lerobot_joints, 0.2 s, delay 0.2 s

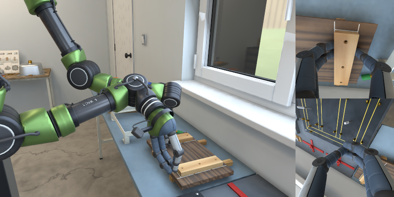R joints -23 -4 106 -65 -89 -104, 488 -220 173, 21 -38 -90, -45 78 -43, 0, tips 0 -3 145, 12 5 146, -12 6 146. L joints -19 21 65 -35 -103 -62, 554 125 56, 3 -1 -100, -19 98 -1, 42, tips 0 29 146, 12 -29 146, -12 -29 147. Torso joints 702. Base. Camera 344 -666 511, 16 94 -31, 99 -17 0
{"right_j1.pos": -23.4, "right_j2.pos": -3.8, "right_j3.pos": 106.2, "right_j4.pos": -65.0, "right_j5.pos": -89.3, "right_j6.pos": -104.0, "right_grip.pos": 0, "right_thumb_x.pos": 0.0, "right_thumb_y.pos": -3.1, "right_thumb_z.pos": 144.8, "right_index_x.pos": 11.5, "right_index_y.pos": 5.1, "right_index_z.pos": 146.2, "right_middle_x.pos": -11.5, "right_middle_y.pos": 5.8, "right_middle_z.pos": 145.9, "left_j1.pos": -18.9, "left_j2.pos": 20.5, "left_j3.pos": 64.8, "left_j4.pos": -35.2, "left_j5.pos": -103.3, "left_j6.pos": -61.9, "left_grip.pos": 33, "left_thumb_x.pos": 0.0, "left_thumb_y.pos": 29.5, "left_thumb_z.pos": 145.6, "left_index_x.pos": 11.5, "left_index_y.pos": -29.2, "left_index_z.pos": 146.5, "left_middle_x.pos": -11.5, "left_middle_y.pos": -29.3, "left_middle_z.pos": 146.8, "t1.pos": 702.3, "forward.pos": 0.0, "left.pos": 0.0, "turn_left.pos": 0.0}

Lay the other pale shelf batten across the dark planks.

{"right_j1.pos": -23.4, "right_j2.pos": -3.8, "right_j3.pos": 106.2, "right_j4.pos": -65.0, "right_j5.pos": -89.3, "right_j6.pos": -104.0, "right_grip.pos": 0, "right_thumb_x.pos": 0.0, "right_thumb_y.pos": -1.5, "right_thumb_z.pos": 143.7, "right_index_x.pos": 11.5, "right_index_y.pos": 3.1, "right_index_z.pos": 145.6, "right_middle_x.pos": -11.5, "right_middle_y.pos": 4.3, "right_middle_z.pos": 145.8, "left_j1.pos": -18.9, "left_j2.pos": 19.7, "left_j3.pos": 69.9, "left_j4.pos": -35.9, "left_j5.pos": -106.8, "left_j6.pos": -64.5, "left_grip.pos": 48, "left_thumb_x.pos": 0.0, "left_thumb_y.pos": 41.9, "left_thumb_z.pos": 145.6, "left_index_x.pos": 11.5, "left_index_y.pos": -40.7, "left_index_z.pos": 146.5, "left_middle_x.pos": -11.5, "left_middle_y.pos": -40.8, "left_middle_z.pos": 146.8, "t1.pos": 702.3, "forward.pos": 0.1, "left.pos": 0.1, "turn_left.pos": 0.0}
